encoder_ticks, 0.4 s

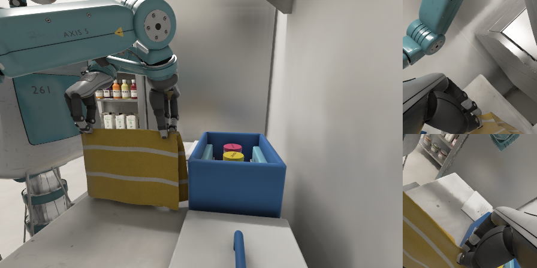R joints 75 23 -59 79 93 -83 -47, 506 -63 192, 0 -2 -100, -10 99 -2, 0, tips 15 34 125, 17 49 125, 4 49 125. L joints 86 18 -86 122 69 -59 23, 305 -84 193, 0 -5 -100, -11 99 -5, 0, tips 16 -37 125, 23 -50 126, 4 -51 126. Torso joints 355. Base. Camera 687 -451 292, -24 94 -24, 97 24 0
2900,2315,1376,2945,3105,1108,1515,0,15,34,125,17,49,125,4,49,125,3027,2257,1072,3441,2829,1382,2312,0,16,-37,125,23,-50,126,4,-51,126,355,0,0,2048

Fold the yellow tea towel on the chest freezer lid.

2858,2228,1328,2892,3032,1173,1522,0,17,54,118,19,37,120,4,46,122,2906,2425,1020,3528,2708,1500,2246,0,17,-58,117,19,-37,120,5,-44,122,354,0,0,2048
